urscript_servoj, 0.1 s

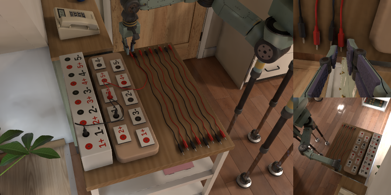R joints 67 107 -97 74 -75 88 -92, 758 -314 32, 0 -6 -100, 99 14 0, 18. Torso joints 618. Base. Camera 1041 749 920, -23 -62 -75, -95 30 4
servoj([1.1613, 1.8666, -1.6946, 1.2840, -1.3074, 1.5426, -1.6104])
rq_move(217)
set_torso([0.618])
set_base([0.000, 0.000, 0.0000])

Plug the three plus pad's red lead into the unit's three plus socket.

servoj([1.1616, 1.8628, -1.6973, 1.2862, -1.3103, 1.5385, -1.6090])
